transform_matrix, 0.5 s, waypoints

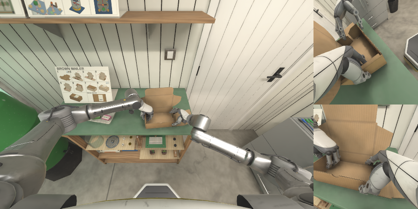R 562 -111 58, 7 54 -84, 100 1 9, 81, tips 13 16 134, 25 111 135, 12 115 134, -12 115 131. L 589 79 29, 0 19 -98, -6 98 19, 3, tips 17 -40 134, 27 -59 134, 5 -59 134, -11 -58 131. Base. Head 0 48. Camera 132 0 695, 67 0 -74, 0 -100 0
right matrix: -0.061 0.996 0.072 0.562 0.839 0.012 0.544 -0.111 0.541 0.094 -0.836 0.058; gripper: 0.081; thumb: 0.013 0.016 0.134; index: 0.025 0.111 0.135; middle: 0.012 0.115 0.134; ring: -0.012 0.115 0.131
left matrix: -0.998 -0.057 -0.002 0.589 -0.056 0.981 0.188 0.079 -0.009 0.187 -0.982 0.029; gripper: 0.003; thumb: 0.017 -0.040 0.134; index: 0.027 -0.059 0.134; middle: 0.005 -0.059 0.134; ring: -0.011 -0.058 0.131
base: 0.000 0.000 0.000
head: 0.000 0.837

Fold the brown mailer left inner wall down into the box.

right matrix: -0.054 0.997 0.062 0.562 0.837 0.011 0.547 -0.111 0.544 0.081 -0.835 0.055; thumb: 0.013 0.015 0.134; index: 0.025 0.113 0.135; middle: 0.010 0.114 0.136; ring: -0.010 0.113 0.132
left matrix: -0.998 -0.056 -0.009 0.588 -0.057 0.975 0.215 0.080 -0.004 0.215 -0.977 0.020; gripper: 0.000; thumb: 0.021 -0.080 0.113; index: 0.021 -0.041 0.125; middle: 0.006 -0.050 0.129; ring: -0.011 -0.052 0.129
